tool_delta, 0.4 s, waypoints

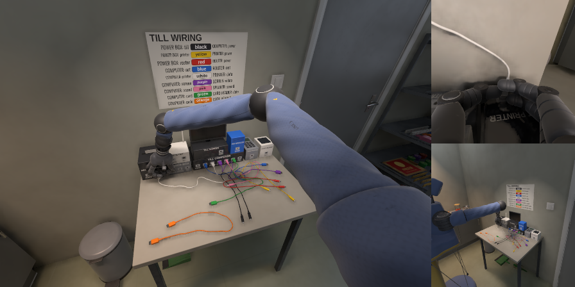R -310 665 718, -26 96 11, -92 -21 -32, 0, tips 0 -13 158, 15 0 156, -15 18 162. Base. Head -17 32. Camera 1498, 0 54 84, 100 0 0

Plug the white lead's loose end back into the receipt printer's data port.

R509499498500500500500t500507496i500501501m500488494 B500500500
